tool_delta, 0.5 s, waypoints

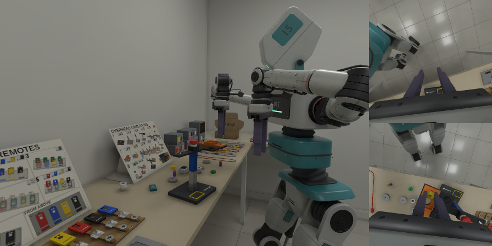R 177 182 1036, -2 100 -2, -37 -3 -93, 24. L 269 191 758, 1 100 0, -59 0 -81, 45. Base. Camera 429, 0 12 99, 100 0 0

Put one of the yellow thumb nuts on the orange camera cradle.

R500503512499500500477 L500499500 B500500500
